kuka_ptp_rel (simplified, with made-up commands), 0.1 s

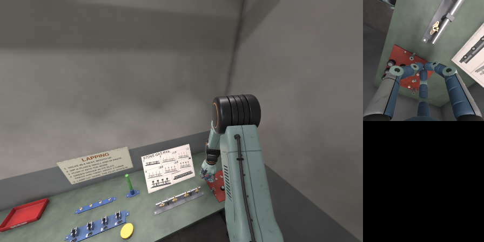R joints 41 29 119 10 27 -31, 305 -288 116, 0 -1 -100, 95 -32 0, 4, tips 0 -10 146, 9 5 146, -9 5 146. Torso joints 288. Base. Camera 41 152 800, 67 -56 -49, -64 -77 0

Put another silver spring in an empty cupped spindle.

PTP_REL {A1 -2.86, A2 -1.20, A3 1.61, A4 -0.43, A5 -0.66, A6 3.20}
GRIP(0.0)
